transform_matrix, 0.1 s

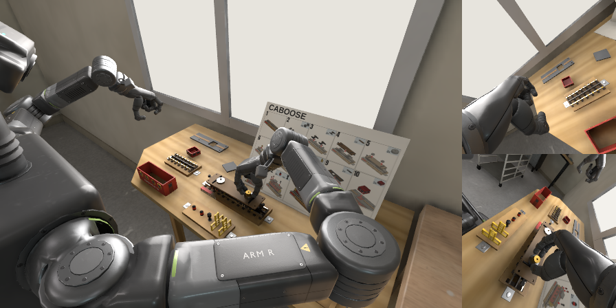R 462 -130 76, 0 -1 -100, -9 100 -1, 21, tips 15 28 125, 24 64 126, 6 64 125, -10 40 66, -21 39 59. L 449 325 198, 0 0 -100, -100 0 0, 23, tips 17 -20 106, 17 -74 107, 6 -44 74, -10 -40 66, -21 -39 59. Base. Camera 26 -451 586, 62 55 -56, 65 -76 -3
right matrix: -0.996 -0.093 0.000 0.462 -0.093 0.996 -0.009 -0.130 0.001 -0.009 -1.000 0.076; gripper: 0.021; thumb: 0.015 0.028 0.125; index: 0.024 0.064 0.126; middle: 0.006 0.064 0.125; ring: -0.010 0.040 0.066; little: -0.021 0.039 0.059
left matrix: 0.000 -1.000 0.001 0.449 -1.000 0.000 -0.002 0.325 0.002 -0.001 -1.000 0.198; gripper: 0.023; thumb: 0.017 -0.020 0.106; index: 0.017 -0.074 0.107; middle: 0.006 -0.044 0.074; ring: -0.010 -0.040 0.066; little: -0.021 -0.039 0.059
base: 0.000 0.000 0.000

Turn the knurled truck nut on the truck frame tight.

right matrix: -0.819 -0.574 0.006 0.462 -0.574 0.819 -0.007 -0.130 -0.001 -0.009 -1.000 0.075; index: 0.024 0.064 0.125; middle: 0.006 0.065 0.125
left matrix: 0.000 -1.000 0.001 0.450 -1.000 0.000 -0.002 0.326 0.002 -0.001 -1.000 0.197; gripper: 0.024; thumb: 0.016 -0.020 0.107
